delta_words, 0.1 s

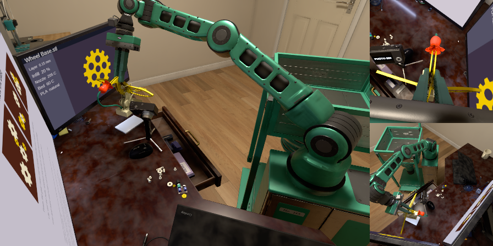R -269 395 816, -20 89 -41, -90 0 44, 13. Camera 651, -1 61 80, 100 1 0

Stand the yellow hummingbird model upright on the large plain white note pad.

R down 11 away 3 tipaway 0 close 3
